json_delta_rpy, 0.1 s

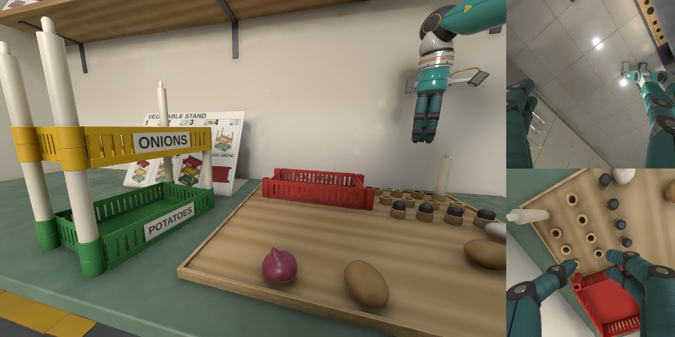R 322 -659 1050, -1 2 -100, -24 97 2, 35, tips 0 -26 146, 12 26 146, -12 26 146. L 234 522 1116, 0 0 -100, 0 -100 0, 126, tips 0 75 145, 12 -74 147, -12 -74 147. Base. Head -36 12. Camera 183 -55 1068, 79 -57 -21, -59 -81 0

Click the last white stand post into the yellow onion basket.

{"right": {"position": {"x": -8.2, "y": -26.0, "z": -6.2}}}
